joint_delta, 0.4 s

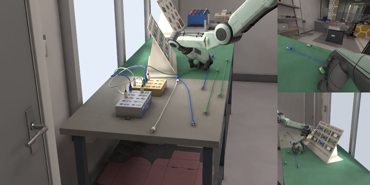R joints 38 40 43 -44 -96 149, 458 -516 6, 3 -48 -88, -100 -7 0, 14, tips 22 33 128, 23 80 131, 8 52 90, -13 48 79. Torso joints 733. Base. Camera 274 1637 673, 23 -91 -35, -97 -23 -4

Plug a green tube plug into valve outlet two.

R503513459502524518499t500500500m500500499r500501500 B500500500
